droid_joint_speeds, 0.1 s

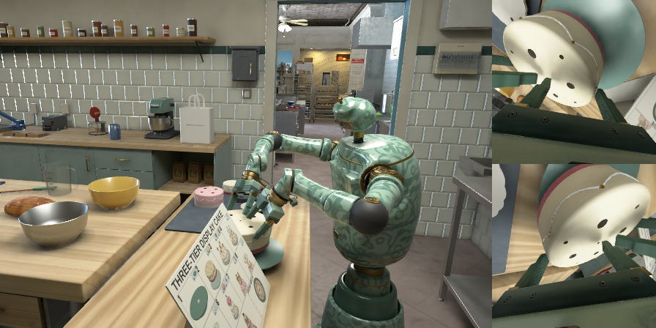R joints 111 13 -100 92 92 -52 71, 569 101 143, 38 54 -75, -55 78 29, 102. L joints 106 64 -90 129 91 -80 109, 516 222 142, 55 -19 -81, -18 92 -34, 84. Torso joints 257. Base. Camera 598 1285 637, -5 -97 -26, -100 5 1

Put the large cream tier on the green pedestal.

[0.11, -0.21, -0.06, -0.04, -0.04, 0.02, 0.23, 0.11, 0.03, 0.34, 0.05, 0.12, 0.14, 0.05, -0.26, 0.27, -0.009, 0.000, 0.000, 0.00]
